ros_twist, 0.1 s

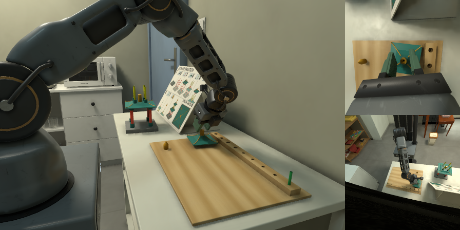R 535 287 74, -10 59 -80, 99 17 0, 32. Base. Camera 211 -394 320, 29 92 -27, 96 -30 0

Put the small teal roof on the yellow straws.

twist: {linear: {x: -0.004, y: 0.000, z: -0.038}, angular: {x: 0.00, y: 0.00, z: 0.00}}
gripper: {position: 0.032}
cmd_vel: {linear: {x: 0.000, y: 0.000}, angular: {z: 0.00}}
